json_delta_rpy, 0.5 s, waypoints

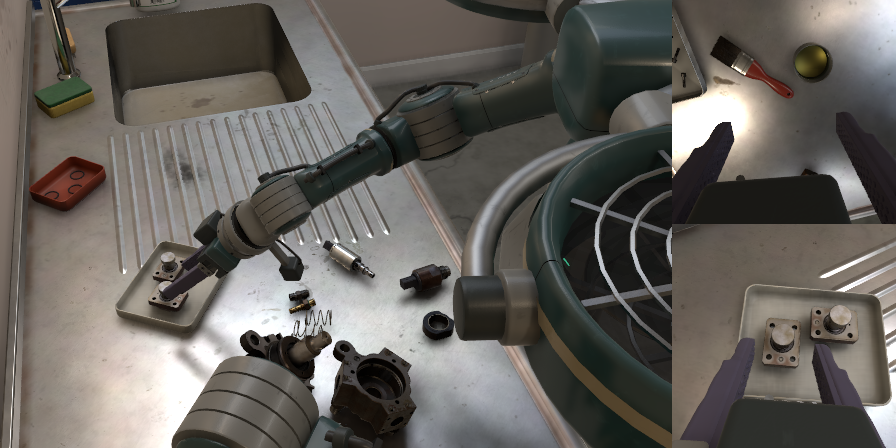R 548 -231 69, 64 -23 -73, -34 -94 0, 45. L 395 301 258, 0 0 -100, 0 -100 0, 80. Camera 356 523 814, -2 -75 -66, -100 3 -1

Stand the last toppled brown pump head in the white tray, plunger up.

{"right": {"position": {"x": -8.1, "y": 3.1, "z": 36.5}, "rotation": {"roll": 0.0, "pitch": 0.1, "yaw": -0.1}, "grip": 1.00}}
